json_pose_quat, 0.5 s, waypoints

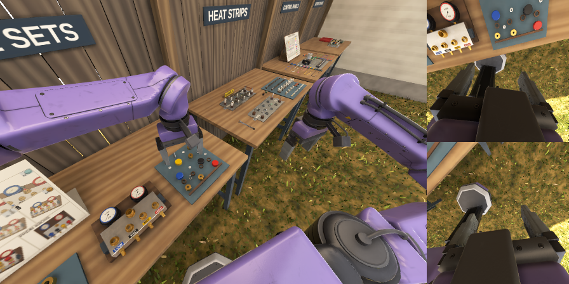R 300 -418 274, 0 0 -100, 0 -100 0, 94. L 418 -61 297, 0 0 -100, 0 -100 0, 94. Base. Camera 122 -34 644, 64 -28 -72, -40 -92 0
{"right": {"position": [0.300, -0.418, 0.274], "rotation": [0.001, -1.000, 0.000, -0.001], "gripper": 0.094}, "left": {"position": [0.418, -0.061, 0.297], "rotation": [0.001, -1.000, -0.001, -0.001], "gripper": 0.094}, "base": [0.000, 0.000, 0.000]}

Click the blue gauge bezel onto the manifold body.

{"right": {"position": [0.303, -0.416, 0.274], "rotation": [0.000, -1.000, 0.000, 0.000]}, "left": {"position": [0.420, -0.058, 0.297], "rotation": [0.000, -1.000, -0.001, 0.000]}, "base": [0.000, 0.000, 0.263]}
